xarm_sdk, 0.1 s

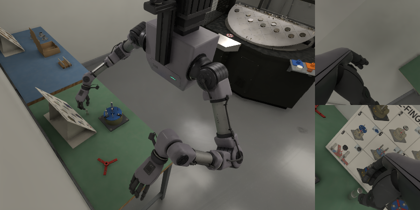R 324 -550 91, 2 2 -100, 94 33 3, 28, tips 15 25 125, 22 68 125, 5 68 125, -11 40 66, -27 38 59. L 440 270 409, 0 0 -100, -100 0 0, 96, tips 15 12 123, 26 -105 124, 5 -106 125, -16 -106 122, -40 -102 103. Base. Camera 650 517 1193, -50 -48 -72, -73 68 5
right.set_servo_cartesian([323.7, -549.9, 91.2, 178.5, -0.4, 109.6])
right.set_gripper_position(245)
right.move_thumb(15.3, 25.4, 124.7)
right.move_index(22.4, 68.0, 125.0)
right.move_middle(5.0, 68.1, 124.9)
right.move_ring(-11.3, 40.4, 66.4)
right.move_little(-27.1, 38.0, 59.2)
left.set_servo_cartesian([440.2, 269.7, 409.3, 180.0, 0.0, -90.0])
left.set_gripper_position(850)
left.move_thumb(15.0, 12.0, 123.1)
left.move_index(25.9, -105.4, 124.4)
left.move_middle(5.0, -106.2, 125.3)
left.move_ring(-16.1, -106.3, 121.7)
left.move_little(-39.7, -102.0, 103.2)
base.move(0.0, 0.0, 0.0)

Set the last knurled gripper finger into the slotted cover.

right.set_servo_cartesian([324.3, -549.1, 90.2, 178.5, -0.4, 109.6])
right.set_gripper_position(235)
right.move_thumb(15.3, 26.4, 123.7)
right.move_index(22.7, 68.0, 125.0)
right.move_middle(5.0, 67.1, 124.9)
right.move_ring(-11.3, 40.4, 66.5)
right.move_little(-27.2, 37.9, 59.3)
left.set_servo_cartesian([440.2, 269.5, 409.5, 180.0, 0.0, -90.0])
base.move(-0.1, -0.1, 0.0)
